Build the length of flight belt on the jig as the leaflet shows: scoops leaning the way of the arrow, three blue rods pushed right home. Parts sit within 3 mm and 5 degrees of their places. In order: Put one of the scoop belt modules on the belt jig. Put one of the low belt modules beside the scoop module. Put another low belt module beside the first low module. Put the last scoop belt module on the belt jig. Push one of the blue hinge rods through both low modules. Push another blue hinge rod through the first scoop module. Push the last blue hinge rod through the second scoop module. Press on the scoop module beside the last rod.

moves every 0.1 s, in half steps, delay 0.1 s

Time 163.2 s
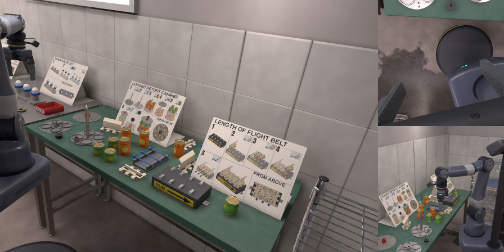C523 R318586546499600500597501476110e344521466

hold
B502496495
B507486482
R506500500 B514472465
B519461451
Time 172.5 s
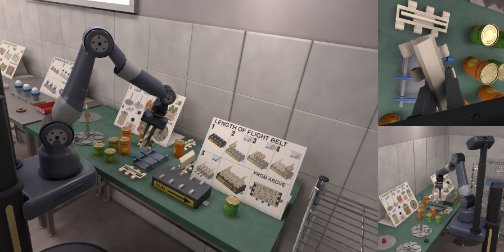C523 R468634521466594505407466513015e424529492

R576498408498538499500
R575498410498536499500
R572502413500536500500
R563506425501530498500
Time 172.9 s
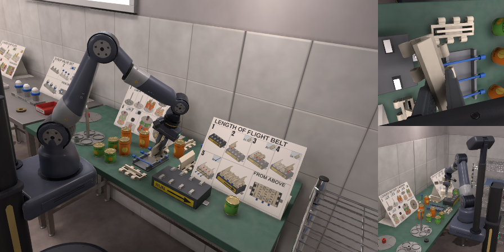C523 R485634501469594514414466539015e432532483

R550510439499524497500
R529520466498516499500
R514532486
R505536498
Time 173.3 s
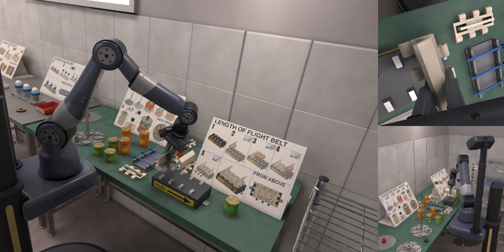C523 R494638490472594519422466552015e439536477

R500534500
R498520499
hold
hold
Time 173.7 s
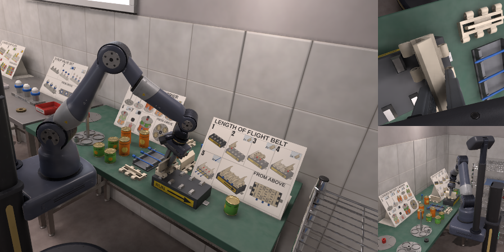C523 R494644490472594518422466552015e443538477

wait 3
R497500503
hold
R497500501
hold
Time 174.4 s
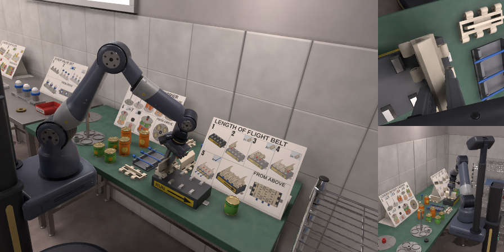C523 R494644490472594518422466552015e443538477

hold
R503508510
R507516517498500499500
R505522515
R502520507
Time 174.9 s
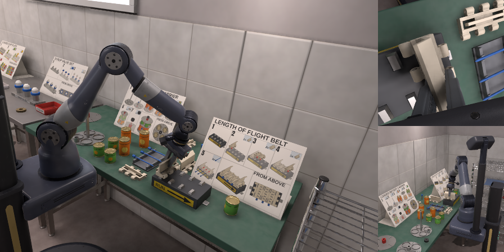C523 R495647492472594518422467552015e444539478

R499520502
R500518500
hold
R498502499
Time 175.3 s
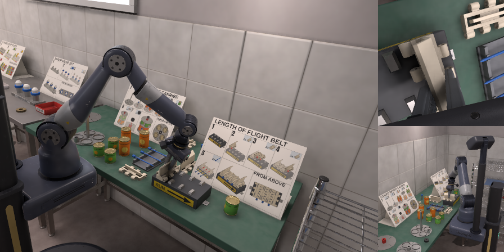C523 R495651493472594518422467553015e447541479

hold
hold
R498502499500500500514
hold
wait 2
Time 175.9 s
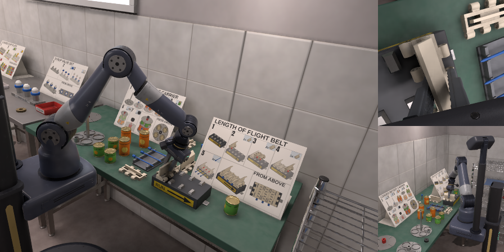C523 R495651493472594518422467553029e447542479

hold
hold
R504480495
R512458491500500500496
R517436489
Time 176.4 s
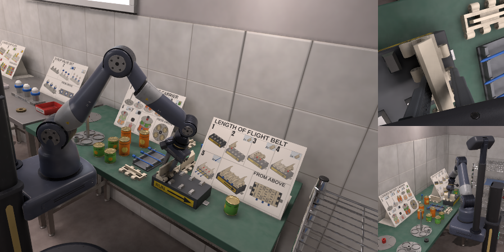C523 R496650492472594518422467552029e446541478

R517424487498496499500
R505432487498478495500
R484452492497456490500
R454476503496436488500
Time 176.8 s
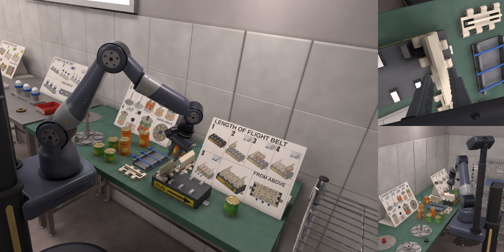C523 R499636490473595515418469547025e441537478

R429494513495424485500
R409504527497424484500
R400508534501428485500
R406512532504422484500
